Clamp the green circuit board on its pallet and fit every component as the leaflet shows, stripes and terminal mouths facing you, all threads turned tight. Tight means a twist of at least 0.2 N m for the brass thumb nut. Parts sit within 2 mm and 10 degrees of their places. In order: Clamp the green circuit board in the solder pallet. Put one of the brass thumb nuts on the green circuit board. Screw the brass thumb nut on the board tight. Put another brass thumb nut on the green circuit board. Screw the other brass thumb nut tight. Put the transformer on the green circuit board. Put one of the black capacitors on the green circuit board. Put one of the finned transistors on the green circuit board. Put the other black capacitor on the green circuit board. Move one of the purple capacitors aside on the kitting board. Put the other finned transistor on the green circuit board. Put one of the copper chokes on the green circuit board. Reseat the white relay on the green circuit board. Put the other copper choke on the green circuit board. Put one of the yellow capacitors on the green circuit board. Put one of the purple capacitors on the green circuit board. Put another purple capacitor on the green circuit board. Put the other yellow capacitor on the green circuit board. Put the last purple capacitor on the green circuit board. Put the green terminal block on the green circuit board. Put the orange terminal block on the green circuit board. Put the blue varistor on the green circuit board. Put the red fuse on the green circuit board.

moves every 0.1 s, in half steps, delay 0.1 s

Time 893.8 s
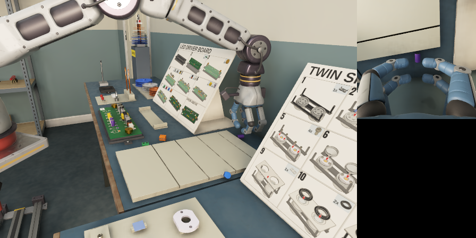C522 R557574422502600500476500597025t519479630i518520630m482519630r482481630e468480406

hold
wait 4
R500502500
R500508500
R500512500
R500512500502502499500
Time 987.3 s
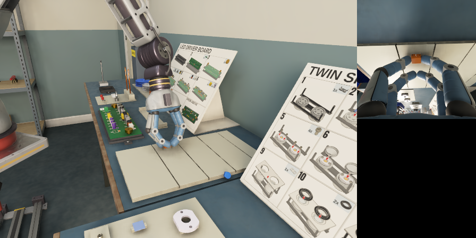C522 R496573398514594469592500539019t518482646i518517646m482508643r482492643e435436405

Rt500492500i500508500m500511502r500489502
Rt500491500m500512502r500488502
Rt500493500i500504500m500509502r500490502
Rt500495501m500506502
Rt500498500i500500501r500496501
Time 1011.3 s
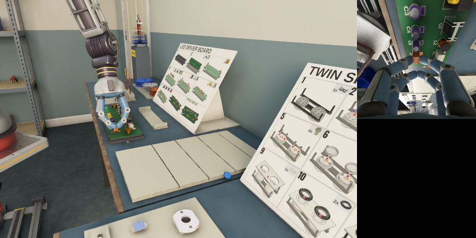C522 R453569420515593466592500540008t518488646i518512646m482506644r482495644e411425418

R500506500
R500506500
R500506500
R500506500
R500500500
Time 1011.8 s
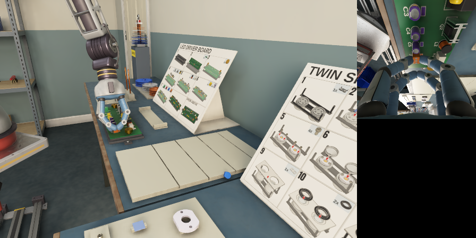C522 R453570420515593466592500540008t518488646i518512646m482506644r482495644e412426419

hold
hold
hold
hold
hold
Rt500514494i500482492m500487494r500513494
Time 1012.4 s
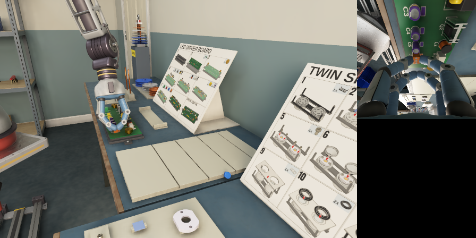C522 R453570420515593466592500540008t518488646i518512646m482506644r482495644e412426419

Rt500506498i500491497m500494498r500506498
Rt500499500i500499500m500500501r500501500
Ri500501500m500501500r500499500
hold
Rt500500499i500501499m500501499r500499499
Rt500498499i500501499m500502499r500498499
Rt500495500i500504500m500504500r500496500
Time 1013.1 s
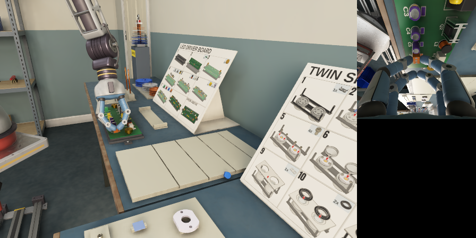C522 R453570420515593466592500540013t518486646i518515646m482509644r482493644e412426419

Rt500496500m500503500r500497500
Ri500502500m500505501r500494501
Rt500500501m500505502r500493502
R500494500i500501500m500505502r500493502
R500488500m500504502
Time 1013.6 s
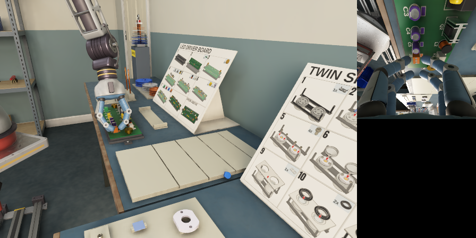C522 R453570420515593466592500540020t518482647i518518646m482515646r482485646e411426418

R500478500m500503501r500497501
R500470500
R500476500
R500490500t500499500
hold
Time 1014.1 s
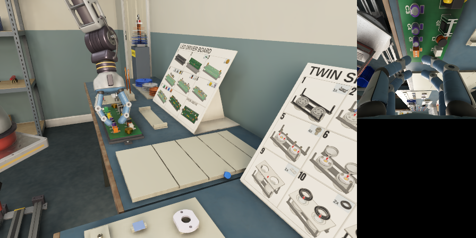C522 R453565420515593466592500540020t518482647i518518646m482518646r482482647e407423415

hold
R523500485t500501500r500501500
R546500470t500505500i500497501m500496500r500504500
R570500453t500506500i500496501m500495500r500505500
R587500442498500499500t500506500i500496500m500495500r500505500
R602500434t500506500i500494500m500495500r500505500
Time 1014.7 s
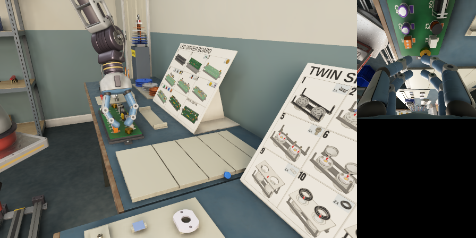C522 R464565413514593466592500540013t518486647i518516647m482515647r482486647e414425411

R605498431t500506500i500494500m500495500r500505500
R606498428498500499500t500506500i500495500m500495500r500505500
R606498428t500505500i500494500m500495500r500505500
R607500430i500494500m500495500r500505500
R607498430497500497500t500502499i500497499m500498499r500502499
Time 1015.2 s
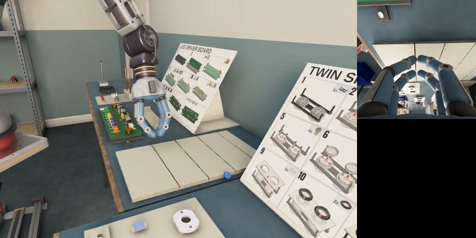C522 R492565395514592465592501540000t518495647i518509647m482508647r482493647e429432403

R607500430t500507497i500490496m500491496r500509496
R605500431t500505498i500494497m500494498r500506498
R598500435498500499500i500494497m500495498r500506498
R589502441m500495498r500505498
R577504449
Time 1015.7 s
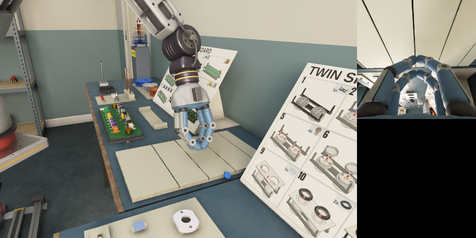C522 R519565378515592463592501539000t518495647i518508647m482506647r482494647e443442394

R565504457
R549502467i500495498
R535502478t500503498
R520502488
Rm500496498r500504498
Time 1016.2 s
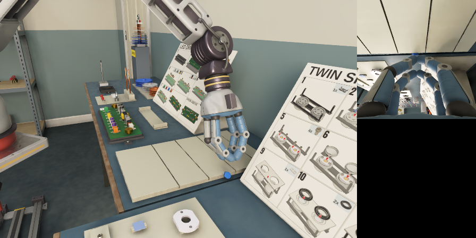C522 R533566369516592463592500539000t518495647i518508647m482506647r482494647e450449391

hold
hold
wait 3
R500510500t500503498
R500520500i500496498
R501526502
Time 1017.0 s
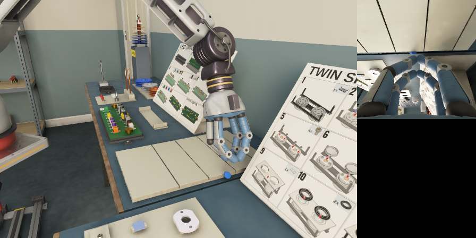C522 R534567368516592463592500539000t518495646i518508647m482507646r482494646e451450391

R501524502t500503499
R500520500
R499514498498500499500
R500508500
R501504502t500502498
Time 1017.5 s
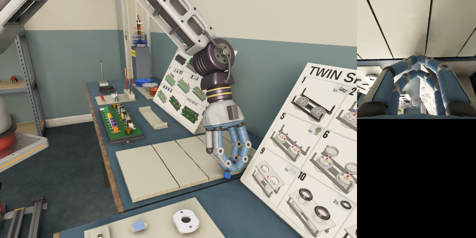C522 R534572368516591462592500539000t518495646i518508646m482507646r482494646e453452391

hold
R500500500m500497498r500503498
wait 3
R501500498
R501500496
R504500491
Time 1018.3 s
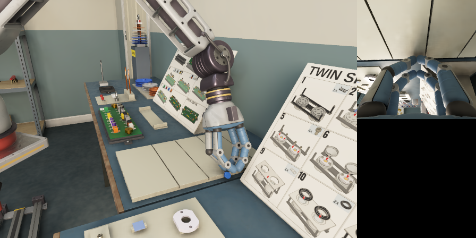C522 R534573368516591462592500540000t518494646i518507646m482507646r482494646e453452391

R505500488
R508500483
R507500481
R507500481
R506500486
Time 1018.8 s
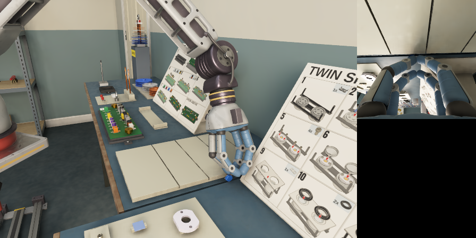C522 R536572364516591462592500539000t518494646i518507646m482507646r482494646e454453388

hold
hold
hold
hold
hold
